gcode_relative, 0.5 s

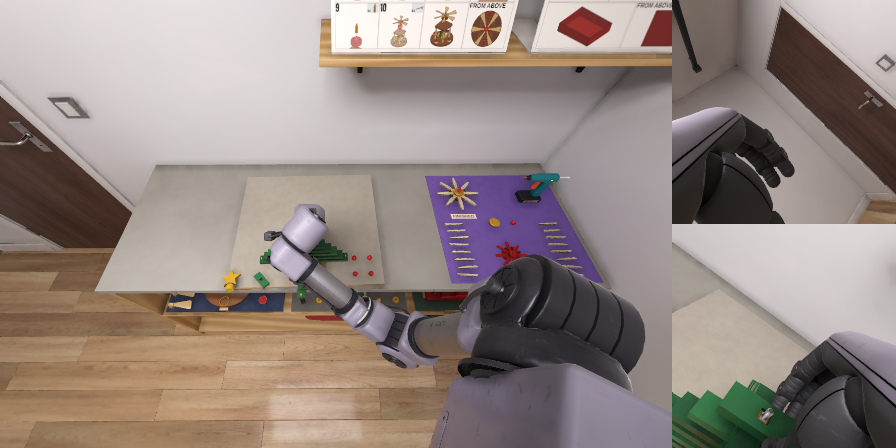R 463 -347 248, 6 2 -100, 54 -84 1, 20, tips 15 27 124, 22 62 125, 5 62 125, -12 42 56, -28 39 51. L 478 295 345, 69 8 -72, -73 12 -67, 42, tips 15 -18 124, 23 -76 125, 5 -75 125, -13 -76 122, -34 -76 109. Base. Head -60 58. Camera 194 -60 894, 27 -46 -84, -87 -50 0

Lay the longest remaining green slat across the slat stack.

T1 G91 G1 X0.2 Y0.2 Z-12.5 A0.0 B0.0 C0.0 S5.4
